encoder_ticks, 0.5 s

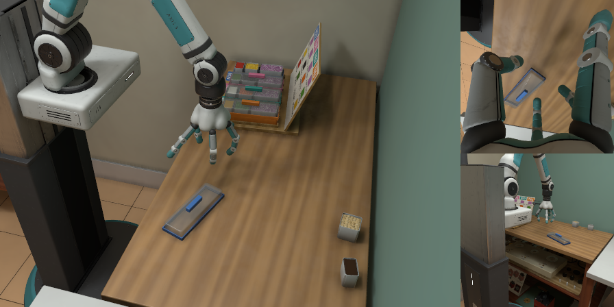R joints -1 19 128 1 33 31, 466 13 128, 0 1 -100, 86 -50 -1, 85, tips 0 -50 147, 106 -34 135, 30 41 147, -30 41 147, -113 -37 129. Torso joints 770. Base. Camera 810 -951 954, -22 74 -64, 95 30 2
2033,2265,3503,2059,2424,2397,85,0,-50,147,106,-34,135,30,41,147,-30,41,147,-113,-37,129,770,0,0,2048

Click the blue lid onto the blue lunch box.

2218,2332,3472,2043,2383,2081,85,0,-50,147,111,-36,130,30,41,147,-29,41,147,-114,-37,128,770,0,0,2048
